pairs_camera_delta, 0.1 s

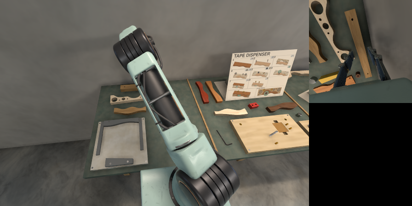R -98 -166 872, -1 55 84, -11 -83 54, 54. Base. Camera 680, 0 -62 -78

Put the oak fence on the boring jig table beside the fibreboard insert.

position x=-3 y=+9 z=+18 rotation rx=+0.2 ry=-0.1 rz=+0.1 | base forward=+0 left=+0 turn_left=+0.0
